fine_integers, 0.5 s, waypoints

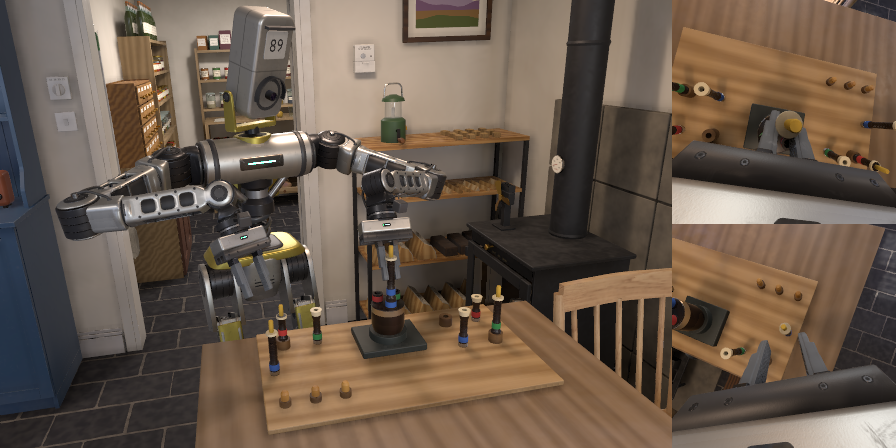R 450 -131 200, 47 16 -87, 33 -94 1, 40. L 510 153 192, 49 -13 -86, -25 -97 0, 15. Base. Camera 1415 -381 658, -87 39 -31, 42 91 -4
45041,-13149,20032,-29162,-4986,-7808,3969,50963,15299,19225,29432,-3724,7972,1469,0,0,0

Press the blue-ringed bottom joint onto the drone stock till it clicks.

47160,-12458,9853,-29158,-4984,-7816,3969,50873,15352,18731,29500,-3744,7861,3482,2,0,-1
